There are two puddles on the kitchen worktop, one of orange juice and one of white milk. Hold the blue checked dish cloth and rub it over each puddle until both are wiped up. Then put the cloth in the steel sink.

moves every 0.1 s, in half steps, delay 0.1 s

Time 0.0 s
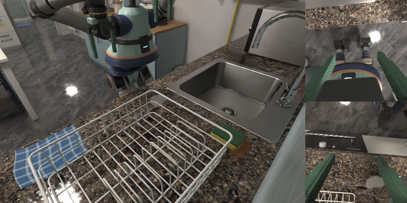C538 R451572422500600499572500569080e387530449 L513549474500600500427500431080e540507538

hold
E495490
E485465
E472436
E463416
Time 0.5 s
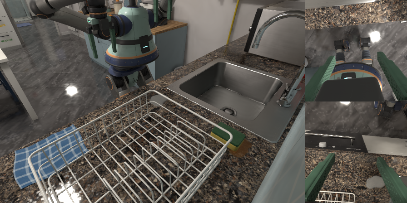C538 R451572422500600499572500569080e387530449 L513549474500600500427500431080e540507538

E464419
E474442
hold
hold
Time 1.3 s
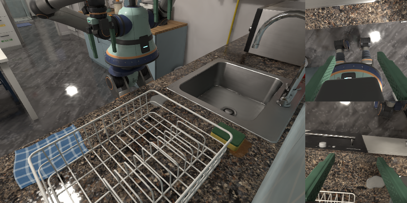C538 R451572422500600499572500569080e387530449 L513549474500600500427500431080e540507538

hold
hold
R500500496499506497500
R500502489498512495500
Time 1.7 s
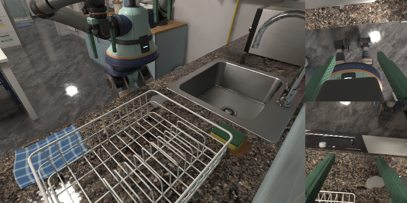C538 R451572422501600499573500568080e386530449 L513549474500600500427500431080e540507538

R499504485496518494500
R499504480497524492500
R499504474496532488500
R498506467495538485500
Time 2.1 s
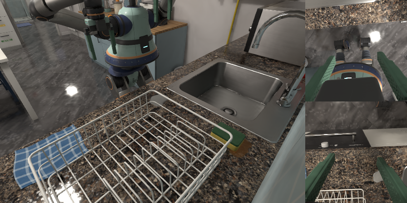C538 R450573418507600496585496553080e384533449 L513549474500600500427500431080e540507538

R499508463496542483500
R501510460496548481500
R500510455497554480500e485530501
R504510452499556476500e485532501
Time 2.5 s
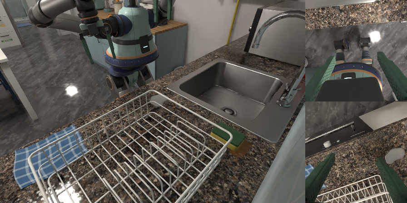C538 R450575408520597488597482515080e381540448 L513549474500600500427500431080e540507538

R507512449499560474500e487540495
R510514446503564471500e490546492
R513514445503564469500e493548491
R517514444506564468500e499550487
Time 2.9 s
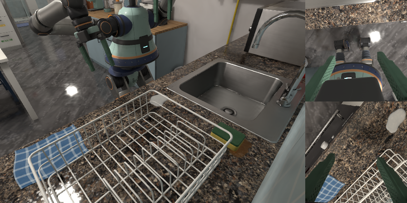C538 R452578397532592479590464475080e379550447 L513549474500600500427500431080e540507538

R526514444509564465500e505550482
R533514442511564461500e511550478
R541508445511562459500e515546478
R548504448514560458500e521544478
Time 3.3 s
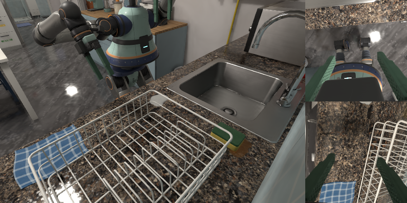C538 R459580385544584468555447436080e381561443 L513549474500600500427500431080e540507538

R556504451516558459500e527540474 Le498498499
R565500454517554457500e532534472
R574492458517550455500e537530471
R578492464519546456500e541524471
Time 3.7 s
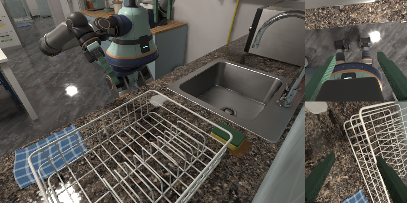C538 R476580374555572457501449414080e388569436 L513549474500600500427500431080e540506538

R582490472520542459500e546518471
R587488480520540460500e550512470
R590486488520536465500e552502471
R591488497519530469500e553498473
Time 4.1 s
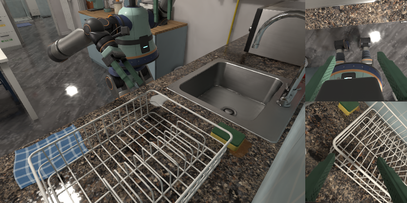C538 R492578371560564452467464412080e400572430 L513549474500600500427500431080e540507538

R591490503517526472500e554496476
R587490508516524476500e551486479
R582488510513522477500e550476481
R577486512512520481500e551474483
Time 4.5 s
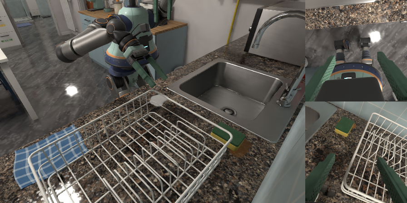C538 R514575373562557447445485418080e412569425 L513549474500600500427500431080e539507538

R570484514508518484500e548474486
R561484513506516485500e543472489
R553482512503514486500e539470494 Le504496501
R545480511502512488500e534472496
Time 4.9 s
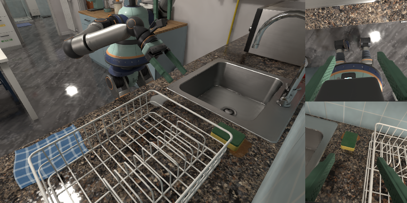C538 R526572375562553442435493424080e422562423 L513549474500600500427500431080e540506538

R539482511502512490500e529472498
R533482509500510489500e526472499
R526484506499508491500e519476501
R518488505498506493500e513486501
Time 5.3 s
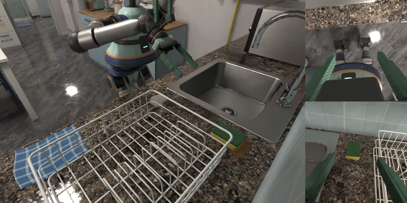C538 R533568377561549438429498429080e427557423 L513549474500600500427500431080e540507538

R514490503500504496500e513488501
R510494502e506494500
Re502496501
hold
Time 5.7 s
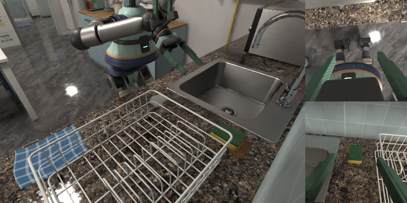C538 R535566378561547437428500430080e429555423 L513549474500600500427500431080e540506538

hold
hold
hold
R500504500 L500504500
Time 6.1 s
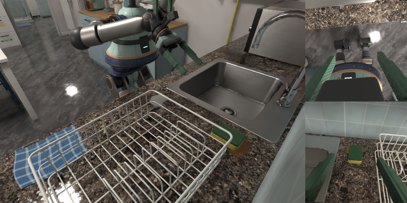C538 R535566378561547437428500430080e429555423 L513549474500600500427500431080e540507538

R500516500e498516499 L500516500e503516499
R500532500e498534499 L500532500e500532500
R500546500e498544499 L500546500e502542501
R500554500e498548499 L500554500e504544500
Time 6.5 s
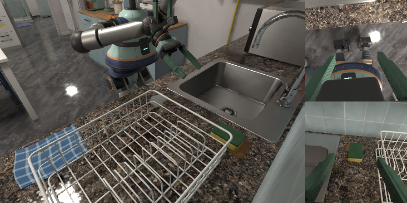C538 R535573378561548437428500430080e429561423 L513555474500600500427500431080e540512538

R500546500e498544499 L500546500e503542499
R500538500e498540499 L502538501e500540500
R500538500e498540499 L500540500e500540500
R500540500e500540500 L500540500e500540500
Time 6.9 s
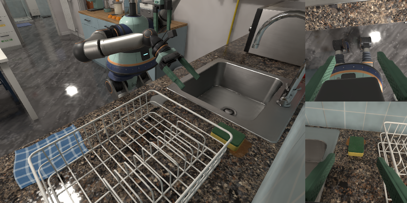C538 R535583378561547437428500430080e429570423 L513565474500600500427500431080e541522538

R500534500e500536500 L500532500e496538499
R500518500e500526500 L500518500e494530500
hold
hold
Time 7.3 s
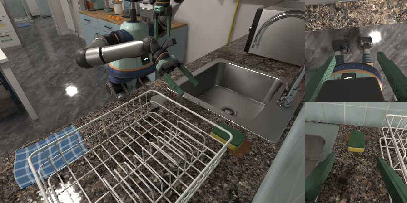C538 R535587378561547437428500430080e429576423 L513570474500600500427500431080e540528538

hold
hold
R503506497499500497500
R518522481497500497500
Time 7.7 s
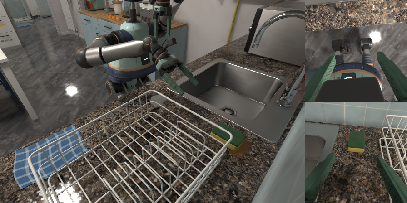C538 R535587377562547437428500430080e429576423 L513570474500600500427500431080e540527538

R536540462495500496500
R551558447492502493500
R555564440491502490500
R549556446492500493500
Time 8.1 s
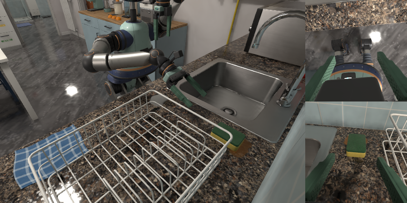C538 R545598367563541434428500431080e438582423 L513570474500600500427500431080e540527538

R540544458494500493500
R522526476
R507508494
hold
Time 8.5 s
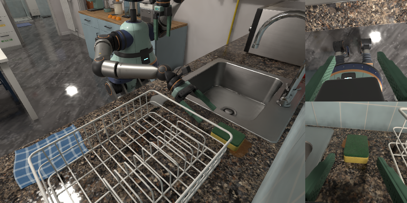C538 R551605361564537433428500431080e444586423 L513570474500600500427500431080e540527538

hold
R515512484498500499500e516500504
R529524468e539504509
R539532459497500497500e560514512
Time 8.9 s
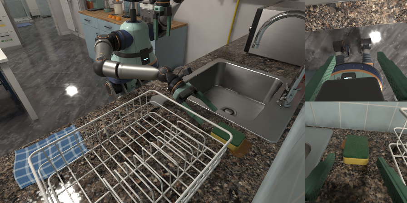C538 R554607358564537433428500431080e448587424 L513570474500600500427500431080e540528538

R541534456
R534528462497500497500
R529522470
R523516474
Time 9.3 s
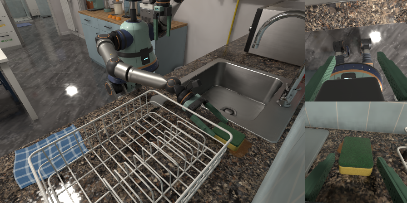C538 R562614350565534433428500431080e462590429 L513570474500600500427500431080e540527538

R519510477
R515506482
R512506485498502499500
hold
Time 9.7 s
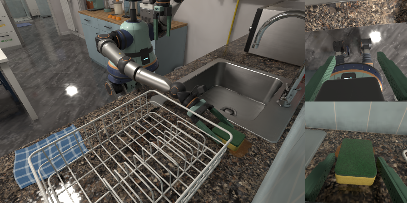C538 R565615347565534432428500431080e473590436 L513570474500600500427500431080e540527538

hold
hold
R500500500500500500472
hold
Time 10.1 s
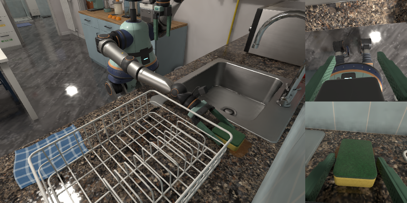C538 R565616346565534432428500431078e475591436 L513570474500600500427500431080e540527538

hold
hold
hold
hold
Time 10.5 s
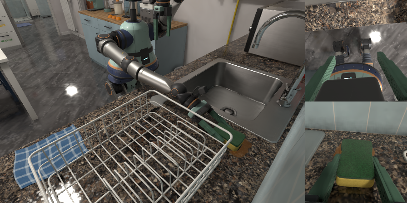C538 R565616346565534432428500431055e475591436 L513570474500600500427500431080e540527538

R500496500
R495482509500500500496
R485466516
R477452521
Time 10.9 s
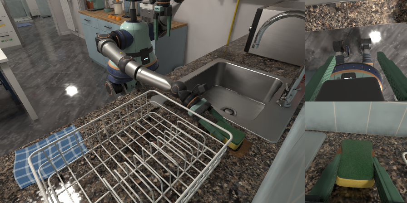C538 R564612348565533432427500431053e468588432 L513570474500600500427500431080e540527538

R475440527502498501500
R481454521
R492480510
hold
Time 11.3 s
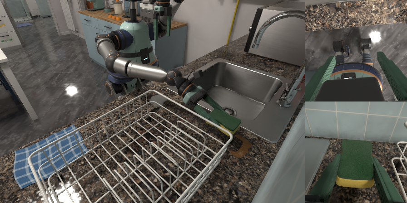C538 R560603352565534432428500431053e458584427 L513570474500600500427500431080e540527538

hold
R481500523504500501500e466486489 L521500517
R456500547507502505500e426484480 L545500534
R437498564508502507500e412486479 L564498551
